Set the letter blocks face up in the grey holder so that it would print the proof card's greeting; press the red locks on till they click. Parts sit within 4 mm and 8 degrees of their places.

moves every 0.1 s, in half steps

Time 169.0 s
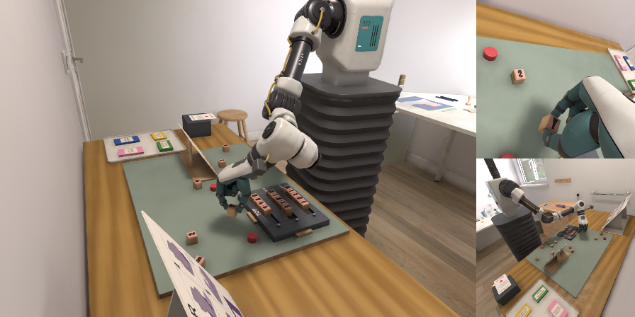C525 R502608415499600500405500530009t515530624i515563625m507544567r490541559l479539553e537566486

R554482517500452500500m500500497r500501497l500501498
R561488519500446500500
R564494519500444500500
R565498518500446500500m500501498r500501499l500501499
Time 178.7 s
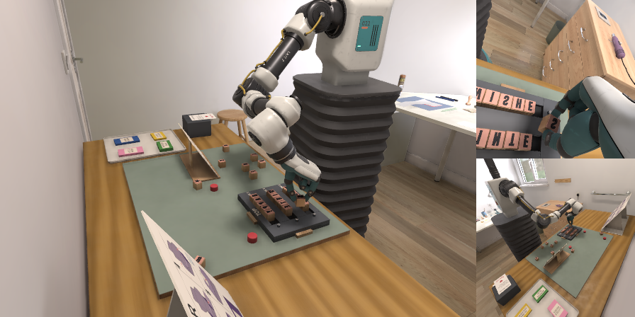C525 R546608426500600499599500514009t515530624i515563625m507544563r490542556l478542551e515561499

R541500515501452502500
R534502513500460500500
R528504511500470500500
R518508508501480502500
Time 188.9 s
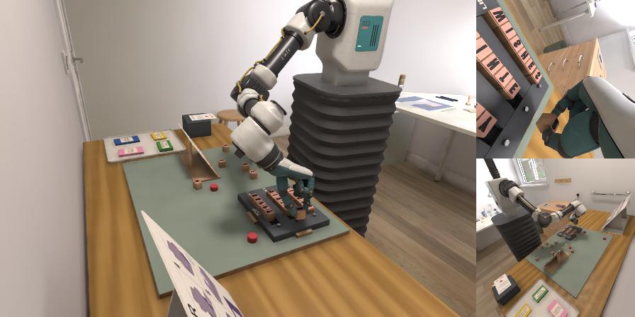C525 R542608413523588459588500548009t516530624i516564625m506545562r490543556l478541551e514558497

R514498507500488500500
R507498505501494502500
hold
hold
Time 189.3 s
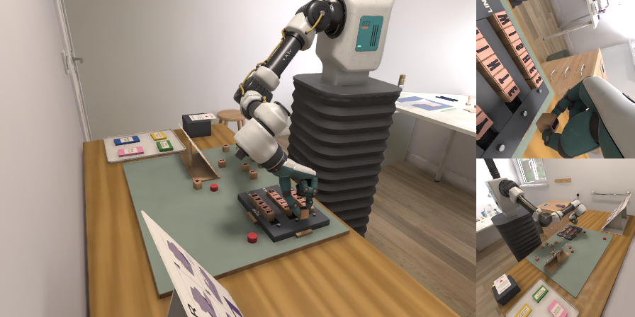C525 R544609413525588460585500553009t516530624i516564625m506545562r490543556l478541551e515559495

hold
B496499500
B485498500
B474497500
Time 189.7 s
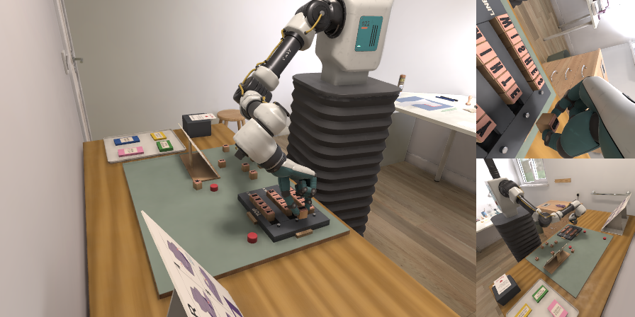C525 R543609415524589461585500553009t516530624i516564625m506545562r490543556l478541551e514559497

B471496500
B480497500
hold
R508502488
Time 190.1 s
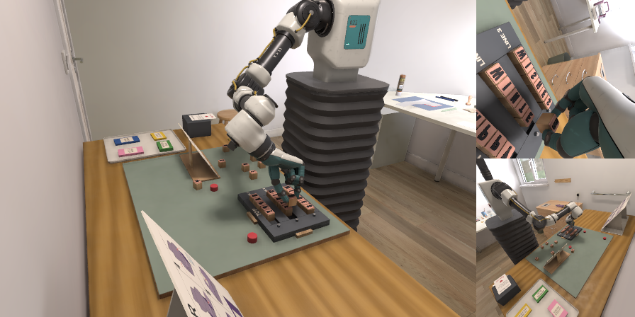C525 R539608425525588460585501553009t516530624i516564625m506545562r490543556l478541551e511559506

hold
hold
hold
hold
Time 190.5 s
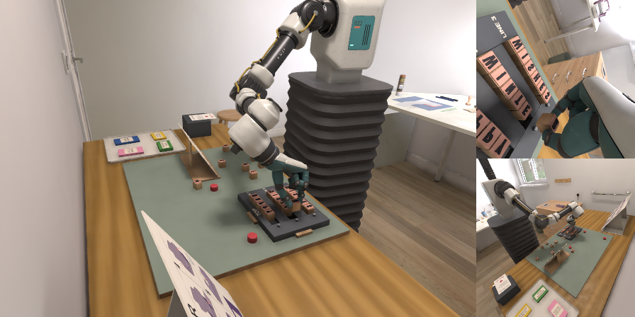C525 R540609422524589461585500553009t516530624i516564625m506545562r490543556l478541551e511559505

hold
hold
hold
hold
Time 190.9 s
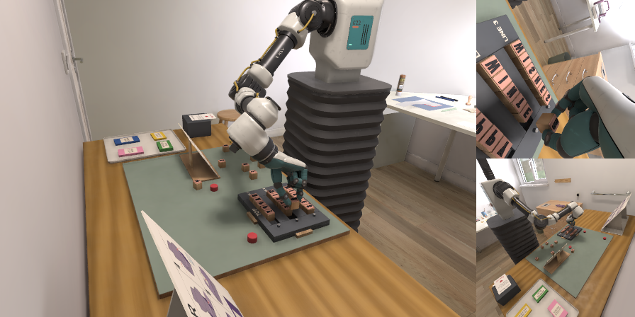C525 R540609423524588460585500553009t516530624i516564625m506545562r490543556l478541551e511559505

R502500499500490500500
R502504499500482500500
R502508499500484500500
R503514500500490500500
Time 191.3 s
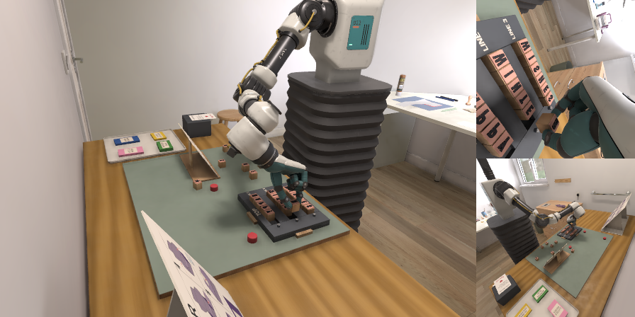C525 R540610422528588463579500561009t516530624i516564625m506545562r490543556l478541551e515559501

R503514503
R503514503
hold
R501500502
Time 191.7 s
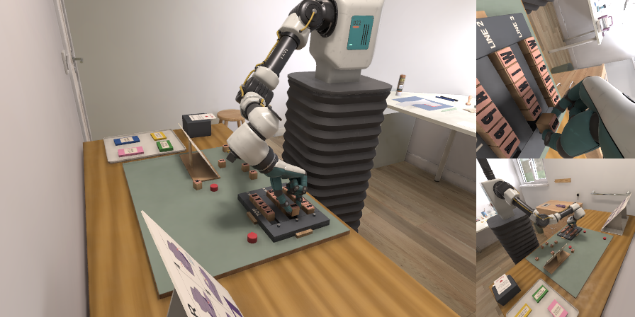C525 R540613423529588463579500562009t516530624i516564625m506545562r490543556l478541551e517560501

hold
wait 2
R500498506
R497500508
R497502508500498500500
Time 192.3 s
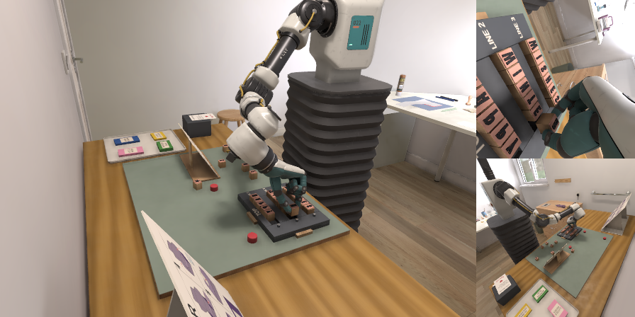C525 R540614423529588463579500562009t516530624i516564625m506545562r490543556l478541551e516560501

R498502504
R500504503
R501506504
R501508504
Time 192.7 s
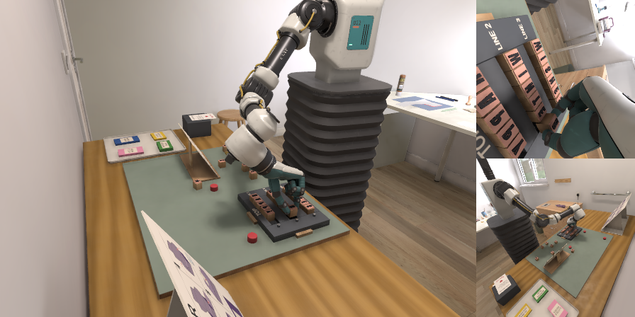C525 R539615424529588464578500563009t516530624i516564625m506545562r490543556l478541551e517561501

R503508503
R501508502
R501508502
R501504502
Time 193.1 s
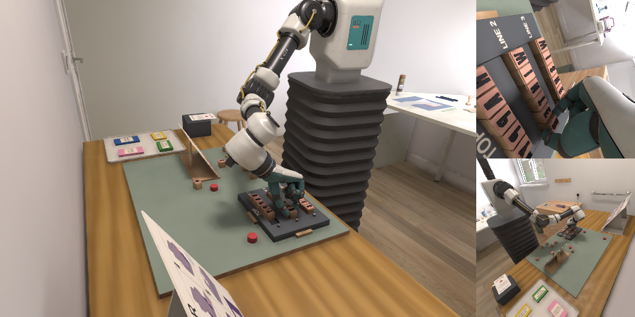C525 R539617424529588464578500563009t516531624i516564625m506545562r490543556l478541551e518561501

hold
hold
R501498502t501510497i501492498
R501500502t500503499i500497499
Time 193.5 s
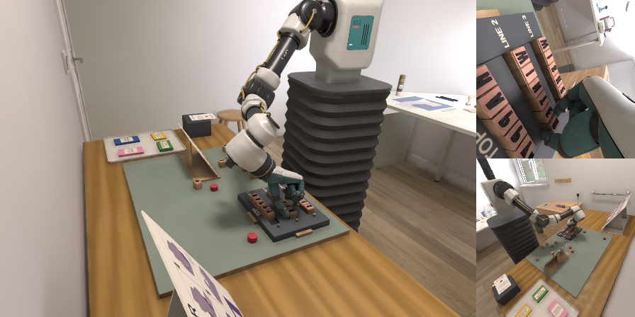C525 R539618424529588464578500562009t516531624i516565625m506545562r490543556l478541551e518561501

Rt500499500i500501500
Rt500497500i500502500
R503488503
R503478503
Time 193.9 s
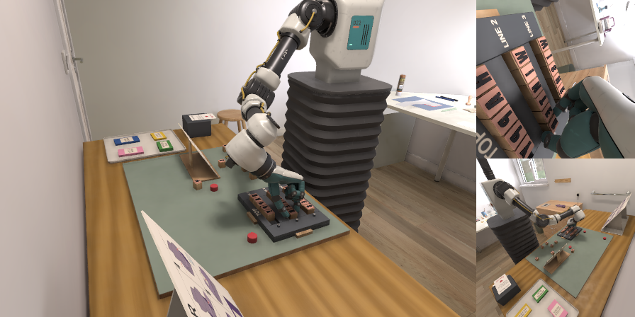C525 R539617424529588463578500562013t516528624i515567625m506545562r490543556l478541551e518561501

R500468503t500498500m500500501r500499501l500500501
R498466504t500498500m500499505r500498504
R489470509501500502500i500501500m500498507r500499503l501498505
R477476517504500505500m500498508r500498506l500499503
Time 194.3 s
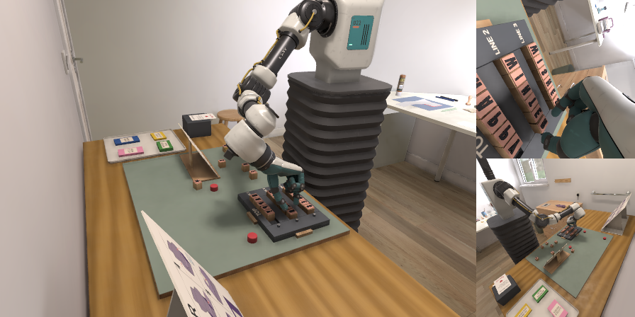C525 R538612424529589464578500562015t515526624i515567625m506544567r490542559l478541553e515560502

R458482528508500506500t500499501i500501501m500498504r500499504l501497504
R443486538509500508500m500499503l501498503
R428488545511502509500m500500502r500500502l501499503
R419488550513502510500m500502503r500500502
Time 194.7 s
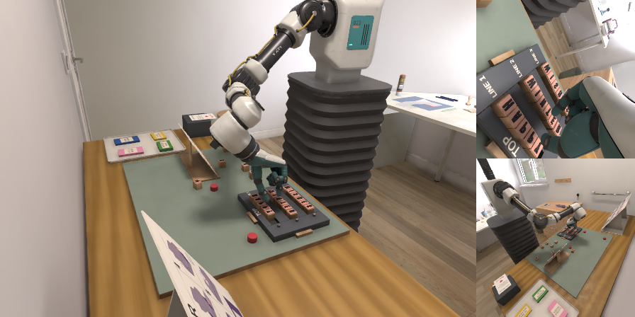C525 R527610431524592469578501562015t515525625i515569626m506542572r490540563l479538558e506555506

R415490554515500511500m500501502r500500502
R415492554515500511500r500500502l500501501
R416492553515500511500m500500501
R416494553515500511500
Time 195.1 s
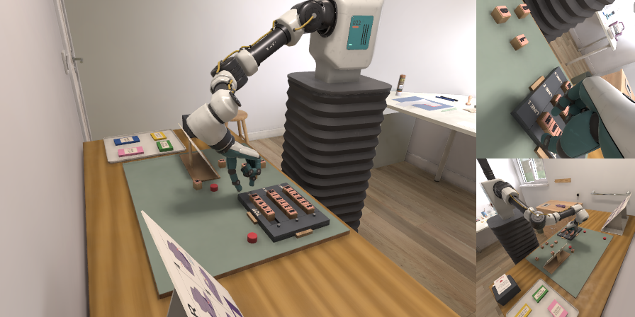C525 R507609443516597480579500562016t515525625i515569626m506543574r490540566l479539559e497546511

R416496553516500513500
R415498554516502513500
R415500554516502513500
R416502553515500511500
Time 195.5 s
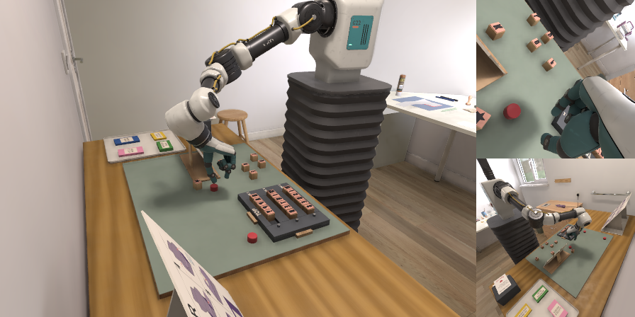C525 R491609453508599489579500561016t515525625i515569626m506543574r490540566l479539559e492540513

R425502548512500511500
R436500542511500509500
R448500534511500509500
R461500528508500506500
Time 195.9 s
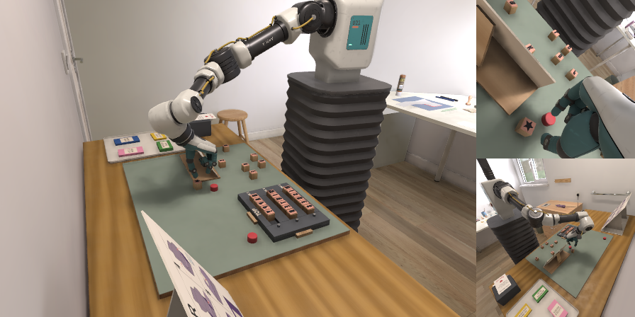C525 R475610462502600498579500561016t515525625i515569626m506543574r490540566l479539559e491539513

R476500518505500506500
R485498513
R497496508501500502500
hold
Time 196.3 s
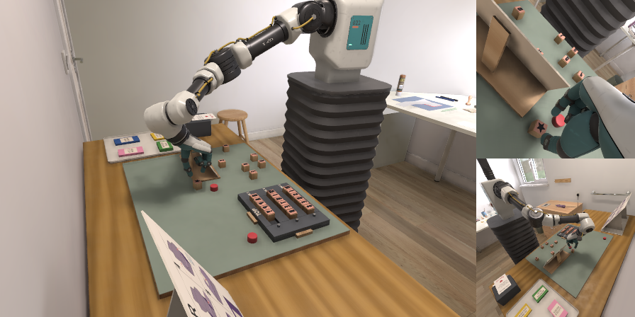C525 R472611465500600500579500561016t515525625i515569626m506543574r490540566l479539559e491539513

hold
R504496502
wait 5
R505496503
hold
hold
hold
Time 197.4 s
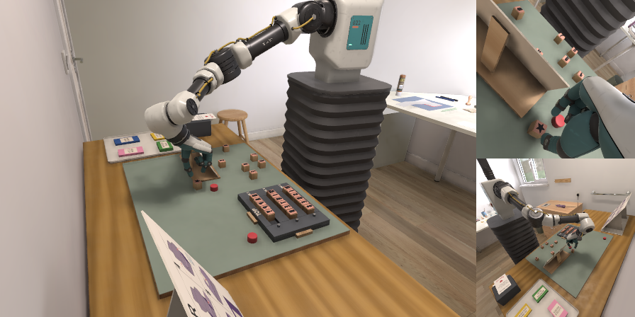C525 R472611465500600500579500561016t515525625i515569626m506543574r490540566l479539559e491539513

R501512504
R501528504500498500500
R505538503
R504534502t500507500i500494500
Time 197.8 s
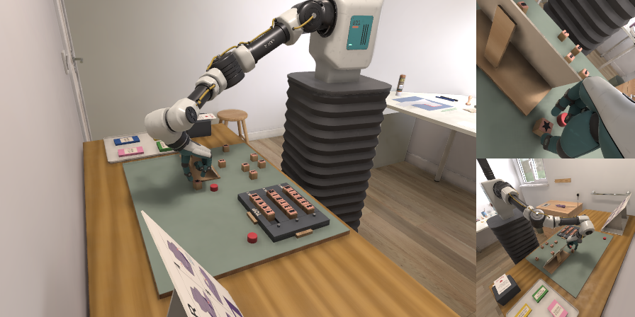C525 R472615465500600500579500562016t515525625i515569626m506543574r490540566l479539559e495543510

R504524502
R505512503i500493500
R505502503t500506500i500495500
Rt500506498i501493498
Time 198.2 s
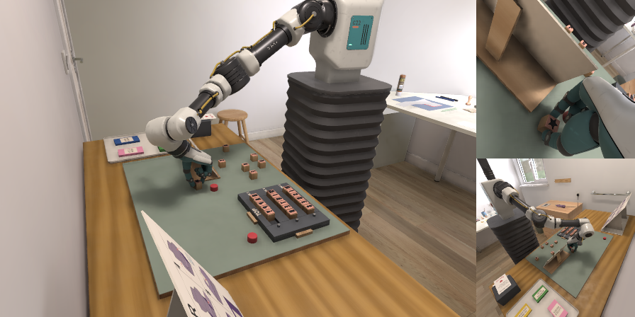C525 R472620465500600500579500562008t515530625i515563626m506543574r490540566l479539559e498546507

Rt501511496i502489496m500500497r500500497l500500498
Rt501516494i502484494
R503486503i502485495m500500497l501500497
R503476503m500500497r500500497
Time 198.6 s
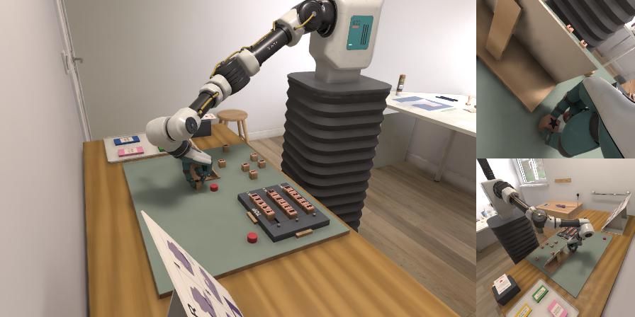C525 R472620465500600500579500562006t515531624i515562625m507543571r490540563l479539557e498546507

R503460503m500500497l501501498
R507452502m500500497r500500497l500500498
R512448495500506500500
R518456484500516500500m500500497r500500497l500500498
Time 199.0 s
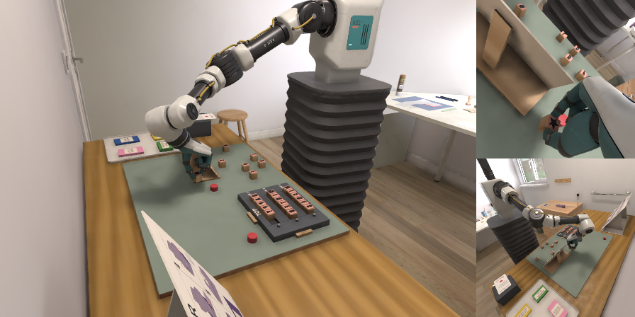C525 R472612464500600500579500561006t515531624i515562626m507544568r491540560l479539554e492540512

R528466468500526500500
R538474455500536500500
R547482444500544500500m500500497r499501498l500501498
R552486437500550500500
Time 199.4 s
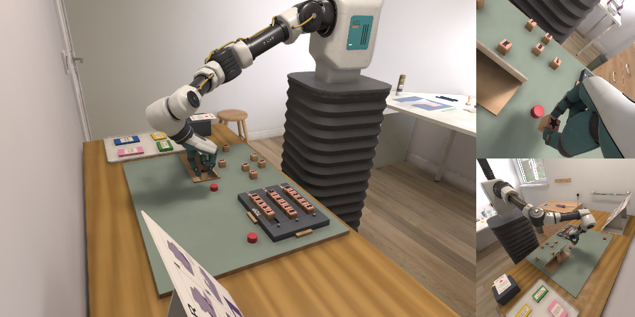C525 R479607455500600500591500540006t515532624i515562626m507544565r490541558l479540553e492539510

R553492436499552498500
R555494435497552500500m500501499r500501499l500501499
R552498435498552501500
R550500436500552500500
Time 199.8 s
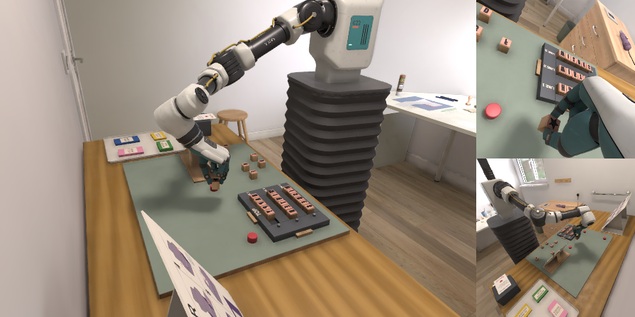C525 R489606441499600500600501505007t515532624i515562626m507544563r490542556l478541551e494541508

R547502441500548500500
R542504448498542501500
R534504460497534500500
R528502468497526500500
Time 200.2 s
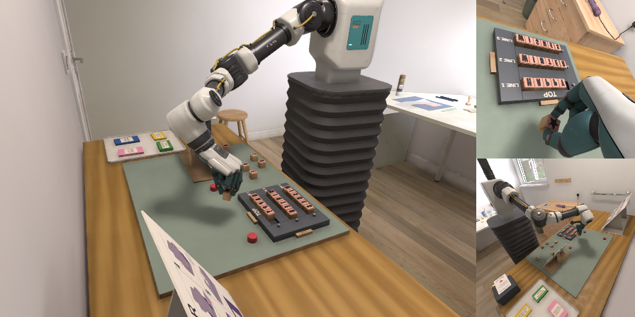C525 R497608430500600500597500475007t515532624i515562626m507545563r490542556l478542551e497544507

R517500480500518500500
R512498487500510500500
R506498495498506501500
hold
